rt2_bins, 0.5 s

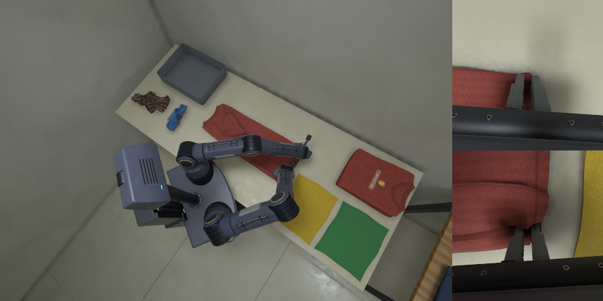R 483 -81 16, 1 0 -100, 51 -86 0, 10. L 693 29 19, 36 21 -91, 50 -86 0, 10. Base. Camera 236 -224 1341, 1 33 -94, 91 -40 -13

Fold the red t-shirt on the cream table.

0 128 128 128 128 128 127 251 128 128 127 128 128 128 249 128 128 128
